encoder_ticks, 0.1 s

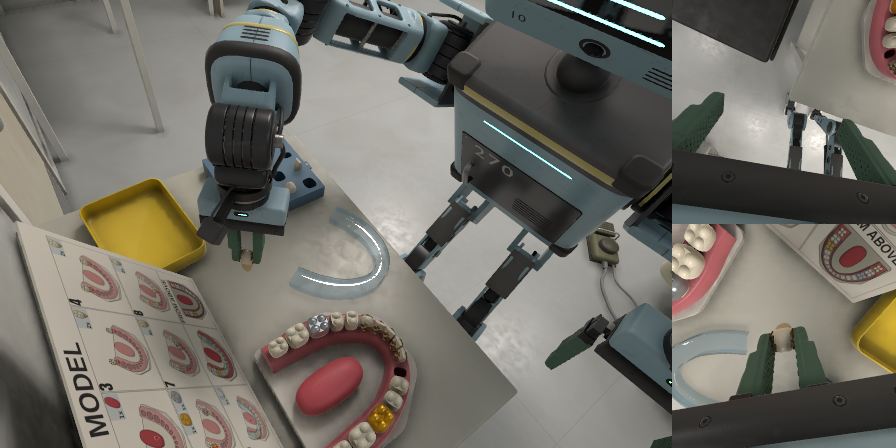R joints 143 28 -110 78 -70 79 2, 614 -171 121, 8 7 -99, 69 -73 1, 20. L joints 155 53 -100 106 -65 101 -126, 462 273 224, 0 0 -100, 0 -100 0, 110. Torso joints 356. Base. Camera 788 126 644, -48 -38 -79, -73 67 12
3670,2369,797,2935,1251,2951,2075,20,3813,2646,907,3250,1306,3197,611,110,356,0,0,2048

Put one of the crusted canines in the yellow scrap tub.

3667,2425,780,2920,1241,2937,1993,0,3816,2645,908,3249,1307,3199,610,110,355,0,0,2048
